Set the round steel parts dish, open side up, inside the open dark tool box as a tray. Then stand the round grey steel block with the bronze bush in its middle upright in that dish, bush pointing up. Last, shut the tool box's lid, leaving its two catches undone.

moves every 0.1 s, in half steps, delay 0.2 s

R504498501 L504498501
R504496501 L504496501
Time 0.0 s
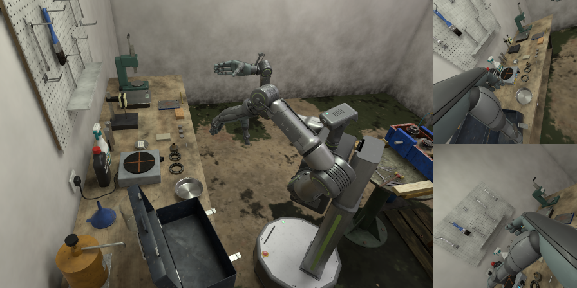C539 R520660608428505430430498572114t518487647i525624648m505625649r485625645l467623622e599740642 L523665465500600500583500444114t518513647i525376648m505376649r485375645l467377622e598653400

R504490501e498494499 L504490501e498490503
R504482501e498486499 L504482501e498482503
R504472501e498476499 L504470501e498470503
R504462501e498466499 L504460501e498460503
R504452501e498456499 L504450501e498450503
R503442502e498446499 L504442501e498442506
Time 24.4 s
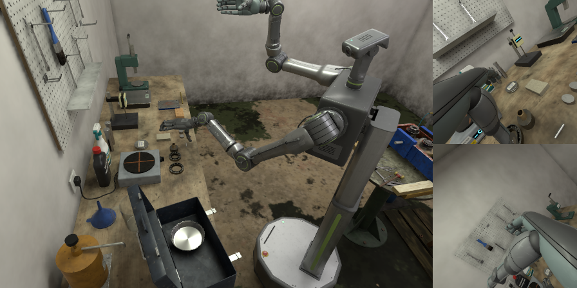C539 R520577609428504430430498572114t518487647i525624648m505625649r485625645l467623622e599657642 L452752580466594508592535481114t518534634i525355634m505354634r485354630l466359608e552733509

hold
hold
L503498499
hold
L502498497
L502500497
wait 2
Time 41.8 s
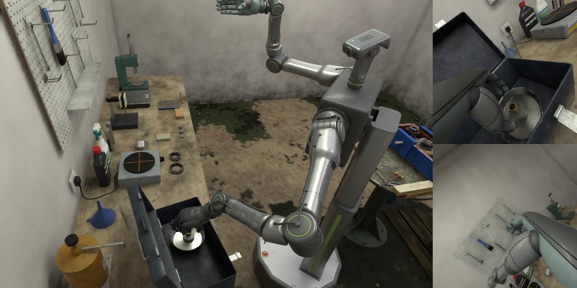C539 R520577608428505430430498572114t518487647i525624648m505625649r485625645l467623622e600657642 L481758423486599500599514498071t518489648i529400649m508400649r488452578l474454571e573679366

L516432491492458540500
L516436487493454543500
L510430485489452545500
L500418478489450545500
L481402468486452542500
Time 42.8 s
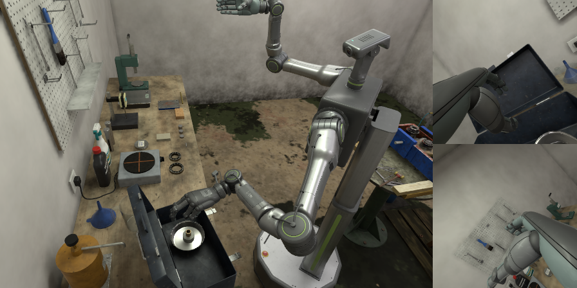C539 R520577608428505430430498572114t518487647i525624648m505625649r485625645l467623622e599657642 L476725413449581470570559540071t518489648i529400649m508400649r488452578l474454571e570683368

L431378441489480517500
L436384445490482515500
L446402454491484513500
L460422463493488510500
L477448477496492507500
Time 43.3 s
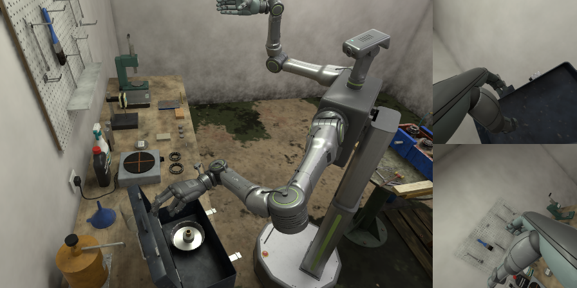C539 R520577608428505430430498572114t518487647i525624648m505625649r485625645l467623622e600657642 L460700400445572457557569545071t518489648i529400649m508400649r488452578l474454571e557652371

L490470486
hold
hold
hold
hold
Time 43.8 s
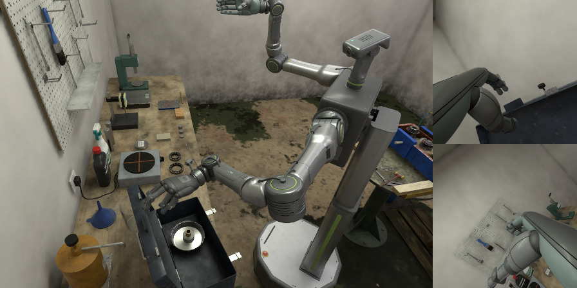C539 R520577608428505430430498572114t518487647i525624648m505625649r485625645l467623622e600657642 L457694397445570454553572545071t518489648i529400649m508400649r488452578l474454571e555647373

hold
hold
L507496497
hold
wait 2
L498506492i499501500m500501500
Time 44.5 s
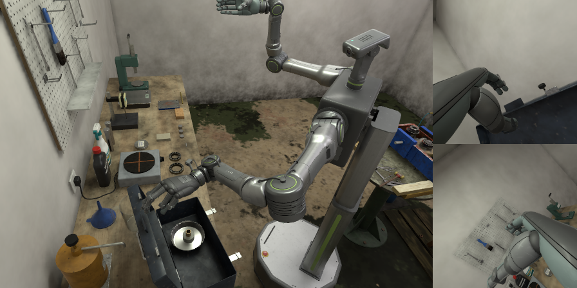C539 R520577608428505430430498572114t518487647i525624648m505625649r485625645l467623622e600657642 L457694397445570454553572545071t518489648i529400649m508400649r488452578l474454571e555647373

L488518485t499496500i499504500m500505500
L474538470t499493500i500505500
L464550464499498502500t500496500i500505500m500505500
L461554462t500496500i500505500m500505500
L465550467t500496500i500505500
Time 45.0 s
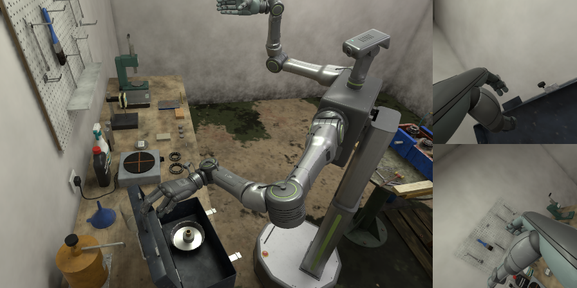C539 R520577608428505430430498572114t518487647i525624648m505625649r485625645l467623622e600657642 L453699393445570454553572545061t518484648i528405649m508405649r488452578l474454571e557657371

L473540472m500503500
L482530480t500499500
L501514491t501493499i500505499m500505499r500500498l500499498
L521498505t500499500i500501500m500501500r499500500l501500500
L548484518499500502500i500499500m500499500r500500501
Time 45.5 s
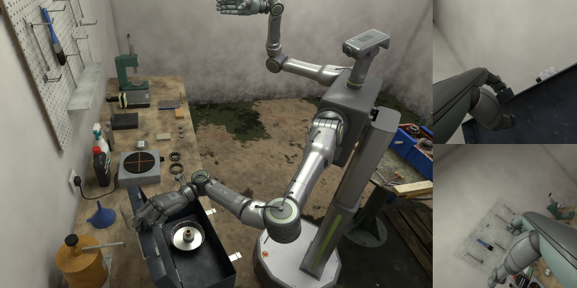C539 R520577608428505430430498572114t518487647i525624648m505625649r485625645l467623622e600657642 L448707388446569453553572545053t518480648i528410649m508410649r488452578l474454571e558671372

L568474529r500500501
L586470536496500502500
L599472543496502502500
L609476547495504504500
L613484547497504505500m499502500
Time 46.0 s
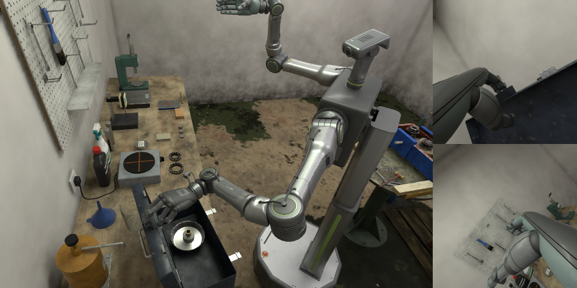C539 R520577608428505430430498572114t518487647i525624648m505625649r485625645l467623622e600657642 L459704393444568452552573544053t518479648i528410649m508408649r488452579l475454571e560662370

L613494547497506505500
L613506547497506505500
L610516545495508504500m500502499
L608524544
L603530540497504505500
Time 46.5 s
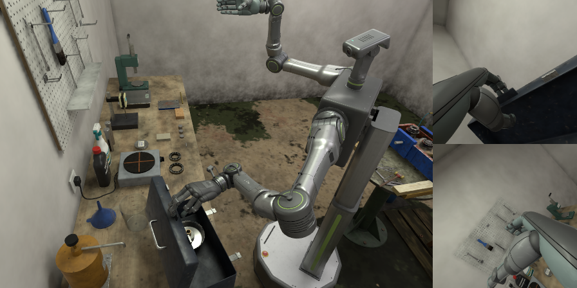C539 R520577608428505430430498572114t518487647i525624648m505625649r485625645l467623622e600657642 L480704403440565453551576540052t518479648i528410649m507410649r488452579l475454571e565661367

L599536540497502505500m500499500
L586542536497502505500
L576548534496500507500
L565556529496500507500t500496499
L557564526494500508500t501494499
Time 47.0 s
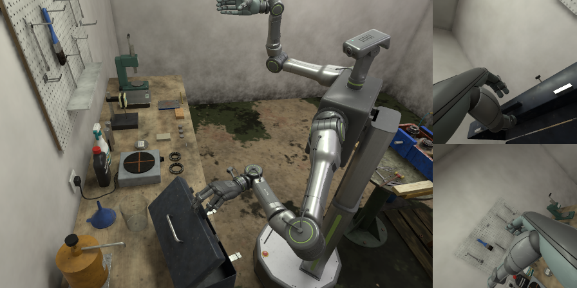C539 R520577608428505430430498572114t518487647i525624648m505625649r485625645l467623622e599657642 L496710410437562453550578537054t517482648i528410649m507410649r488452579l475454571e577686366

L554570524494500508500
L550580522494500508500t501494499
L547590520494500508500t501494499
L541590518494500508500t501493499
L532584514494502508500
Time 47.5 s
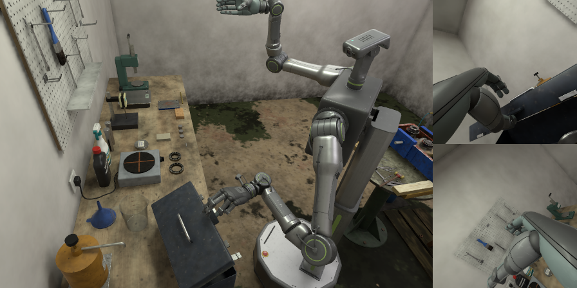C539 R520577608428505430430498572114t518487647i525624648m505625649r485625645l467623622e599657642 L506723415435558451546582534054t518481648i528410649m507410649r488452579l475454571e601721378

L524566511496502507500
L516548506t500494500
L509530504t500494500
L508518503501500503500t500494500
L506512502
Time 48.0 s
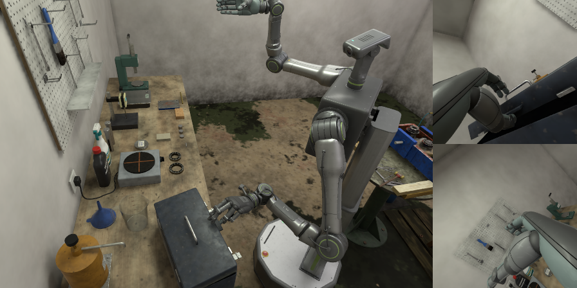C539 R520577608428505430430498572114t518487647i525624648m505625649r485625645l467623622e599657642 L510738417432553449543585531052t519480648i528410649m507410649r488452579l475454571e622737393

L506508502t500494500
L504506501
L504506501t499494499
L504506501
L504508501499500502500
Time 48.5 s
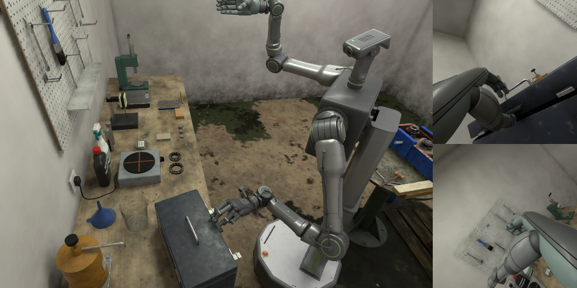C539 R520577608428505430430498572114t518487647i525624648m505625649r485625645l467623622e599657642 L511740417432552449542585531052t518479648i528410649m507410649r488452579l475454571e625739395

L504508501
L504508501
L503506502
L503506502
L503506502
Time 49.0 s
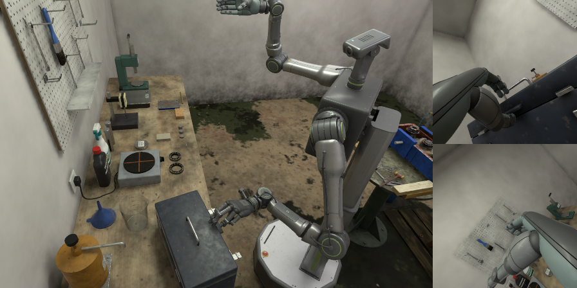C539 R520577608428505430430498572114t518487647i525624648m505625649r485625645l467623622e599657642 L511743417431551448541586531051t518478648i528410649m507410649r488452579l475454571e626740397

L504508501499500502500
L503508499t500497500
L503508499t500499500
L503506499t500501500
Lt500504500
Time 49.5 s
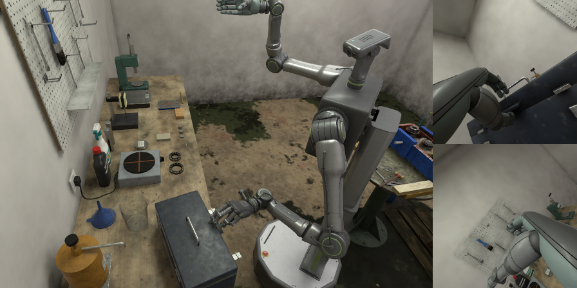C539 R520577608428505430430498572114t518487647i525624648m505625649r485625645l467623622e599657642 L511744417431550448540586530047t518474648i528410649m507410649r488452579l475454571e627741398

hold
Lt500503500
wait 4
L502500501
hold
hold
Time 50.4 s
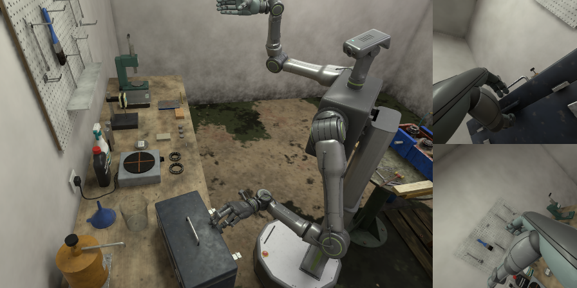C539 R520577608428505430430498572114t518487647i525624648m505625649r485625645l467623622e599657642 L511745417431551448540586530051t517478648i528410649m507410649r488452579l475454571e627741399

hold
L505498503t501501500
L518498510t501505500i500496500m500496500
L535496516t500508500i500493500m500492500
L561492527501500498500t500510500i500490500m500490500
L583486534503502495500t500511500i500489500m500489500
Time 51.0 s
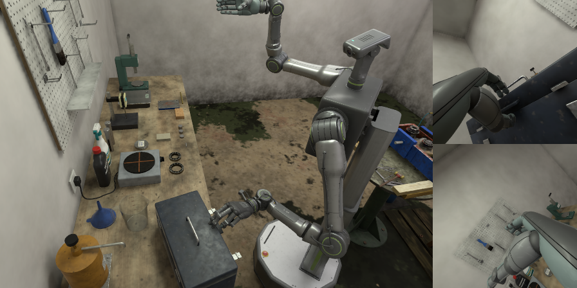C539 R520577608428505430430498572114t518487647i525624648m505625649r485625645l467623622e599657642 L511746417431551448540586530053t518480648i528409649m507409649r488452579l475454571e628741399

L597478539508502488500t500511500i500489500m500489500
L596470540512502486500t500512500i500489500m500489500
L583468534513500485500t500512500i500489500m500489500
L563474525511500488500t500512500i500489500m500489500
L538482516t500511500i500489500m500489500
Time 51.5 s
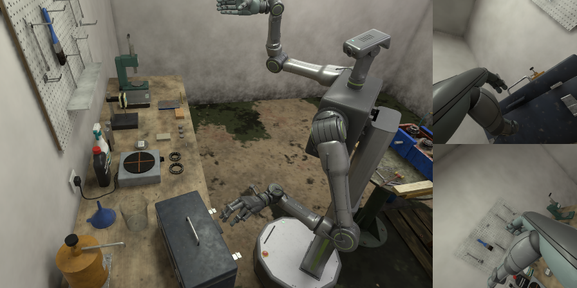C539 R520577608428505430430498572114t518487647i525624648m505625649r485625645l467623622e599657642 L526743424433555450545583533086t518496648i528392649m507392649r488452579l475454571e645744409

Lt500509499i500492499m500490500
Li500495499
L504498501
hold
hold
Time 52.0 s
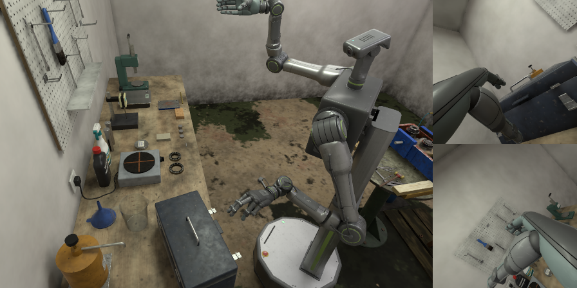C539 R520577608428505430430498572114t518487647i525624648m505625649r485625645l467623622e599657642 L533740428436561453549579536114t518512647i529376649m507376649r488452579l475454571e653744416

hold
hold
L503500499
hold
hold
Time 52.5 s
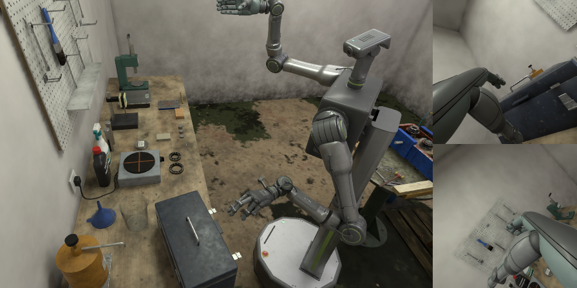C539 R520577608428505430430498572114t518487647i525624648m505625649r485625645l467623622e599657642 L534740428436561453549579536114t518513647i529376648m507375649r488452579l475454571e653744416

hold
hold
hold
hold
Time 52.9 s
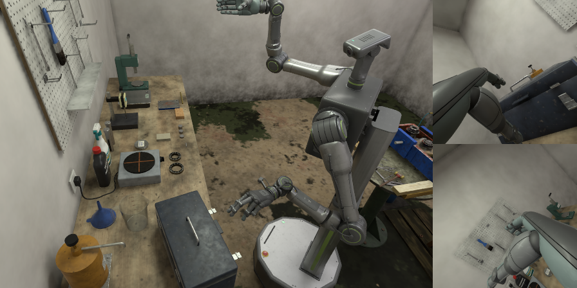C539 R520577608428505430430498572114t518487647i525624648m505625649r485625645l467623622e599657642 L534740428436561453549579536114t518513647i529376648m507375649r488452579l475454571e653744416

hold
hold
hold
hold
hold
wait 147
done
